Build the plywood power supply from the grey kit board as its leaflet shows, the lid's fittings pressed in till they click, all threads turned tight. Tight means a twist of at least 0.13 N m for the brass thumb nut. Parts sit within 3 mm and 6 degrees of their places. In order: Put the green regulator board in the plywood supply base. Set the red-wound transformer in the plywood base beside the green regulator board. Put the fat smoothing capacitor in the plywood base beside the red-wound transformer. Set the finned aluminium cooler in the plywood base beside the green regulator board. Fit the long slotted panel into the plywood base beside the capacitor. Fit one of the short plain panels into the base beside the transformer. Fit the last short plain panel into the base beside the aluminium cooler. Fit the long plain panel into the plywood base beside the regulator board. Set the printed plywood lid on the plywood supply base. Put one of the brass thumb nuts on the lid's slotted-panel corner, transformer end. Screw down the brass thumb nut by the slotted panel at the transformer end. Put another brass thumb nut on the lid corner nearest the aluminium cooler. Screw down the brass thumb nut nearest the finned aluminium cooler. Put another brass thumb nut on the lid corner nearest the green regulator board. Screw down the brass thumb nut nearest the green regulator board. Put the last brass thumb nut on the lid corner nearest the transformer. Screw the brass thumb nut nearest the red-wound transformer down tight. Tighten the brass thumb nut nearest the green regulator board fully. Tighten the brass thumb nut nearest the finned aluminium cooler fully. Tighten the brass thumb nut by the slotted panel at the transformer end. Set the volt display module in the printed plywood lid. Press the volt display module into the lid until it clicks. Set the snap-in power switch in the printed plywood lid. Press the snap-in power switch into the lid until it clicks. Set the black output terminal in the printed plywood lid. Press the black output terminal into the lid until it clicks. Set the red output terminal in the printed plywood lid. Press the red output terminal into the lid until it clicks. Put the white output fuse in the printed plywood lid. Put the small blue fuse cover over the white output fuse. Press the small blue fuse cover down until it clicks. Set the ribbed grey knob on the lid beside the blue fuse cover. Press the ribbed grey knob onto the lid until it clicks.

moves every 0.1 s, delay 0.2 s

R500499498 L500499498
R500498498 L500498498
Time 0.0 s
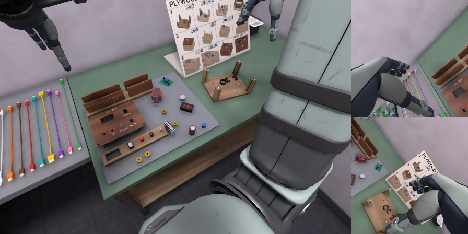C555 R548553356500600500441500581081t513490603i518589604m503590605r489590602e533502286 L437553328500600501560501420081t513510603i518411604m503411605r489410602e443510242 E464555

R500494498e500495501 L500495498e500496501
R500489499e500490501 L500490499e500490501
R500484499e499485502 L500485499e499485501
R499481498e499481501 L500481498e500482501
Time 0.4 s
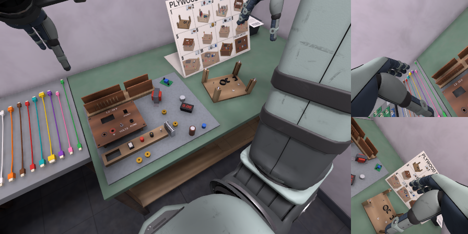C555 R548553356500600500441500581081t513490603i518589604m503590605r489590602e533502286 L437553328500600501560501420081t513510603i518411604m503411605r489410602e443511242 E464555

R499476498e500479500 L499476498e501479501
R500472498e502478499 L499472498e503479501
R500473498e502479500 L500473498e503479501
R500477499e501479501 L500476498e501479501
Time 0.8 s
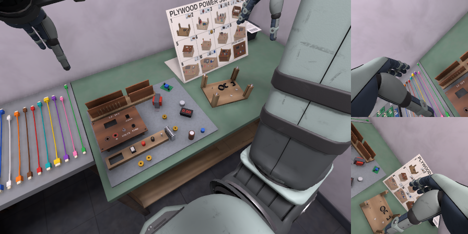C555 R548552356500600500441500581081t513490603i518589604m503590605r489590602e533503285 L437552328500600501560500420081t513510603i518411604m503411605r489410602e444512242 E464555

R500478499e500479501 L500479499e500479501
R500478499e500479501 L499479499e500480501
R500477498e500479501 L499478498e500480501
R500479498e499479501 L500479498e500480501
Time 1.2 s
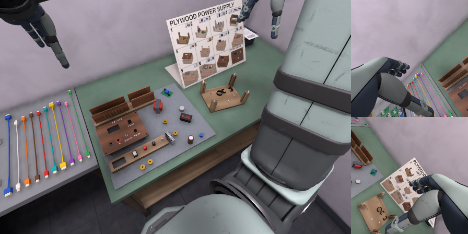C555 R548551356500600500441500581081t513490603i518589604m503590605r489590602e534502285 L437551328500600501560501420081t513510603i518411604m503411605r489410602e444511242 E464555

R500478498e500479501 L500478498e500479501
R499479498e499479501 L500479498e500479501
R499478498e500479501 L500478498e500479501
R500477499e500479501 L500477498e500479501
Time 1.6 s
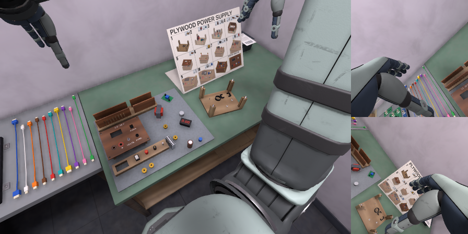C555 R548551356500600500441500581081t513490603i518589604m503590605r489590602e534502285 L437551328500600501560501420081t513510603i518411604m503411605r489410602e444511242 E464555

R500478498e500479502 L500479498e500480501
R500479498e500480501 L500479498e500480501
R500478498e500479501 L499478499e500480501
R500478498e500479501 L499478498e500479501
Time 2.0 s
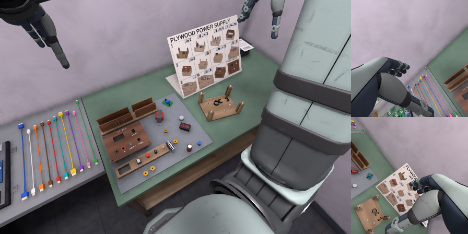C555 R548551356500600500441500581081t513490603i518589604m503590605r489590602e534502285 L437551328500600501560501420081t513510603i518411604m503411605r489410602e444511242 E464555

R500479498e499479502 L500480498e500480501
R499479498e499480501 L500479498e500480501
R499477499e500479501 L500478498e501480502
R500478498e500479501 L500478498e500480501
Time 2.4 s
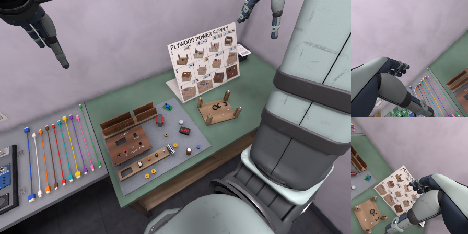C555 R548551356500600500441500581081t513490603i518589604m503590605r489590602e534502285 L437551328500600501560501420081t513510603i518411604m503411605r489410602e444511241 E464555

R500478498e500479501 L500478498e500480501
R500479498e499479502 L499480498e499479501
R500483498e498479503 L499484498e497480501
R499489498e497485503 L499489498e497485501
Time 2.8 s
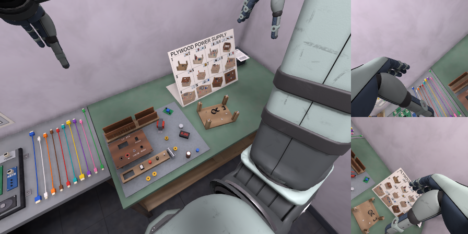C555 R548551356500600500441500581081t513490603i518589604m503590605r489590602e534503285 L437551328500600501560501420081t513510603i518411604m503411605r489410602e444511241 E464555

R499494498e499493502 L500494498e499493502
hold
hold
hold
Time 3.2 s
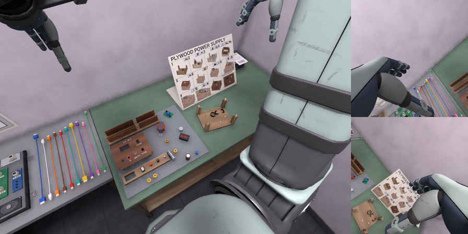C555 R548553356500600500441500581081t513490603i518589604m503590605r489590602e533502286 L437553328500600501560501420081t513510603i518411604m503411605r489410602e443511242 E464555

hold
hold
Lm500501500
Li498500500m500516499r500509501
Li497500500m500537488r500536496
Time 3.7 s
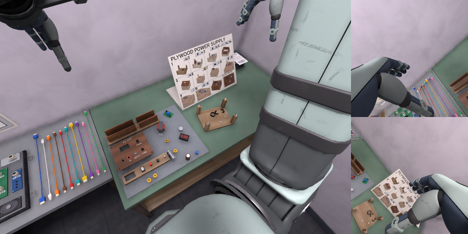C555 R548553356500600500441500581081t513490603i518589604m503590605r489590602e533502286 L437553328500600501560501420081t513510603i518411604m503411605r489410602e443510241 E464555

Li496500500m501548468r502554473
Li497500500m502537463r502545457
Li498500500m502517472r502522461
Lm501504487
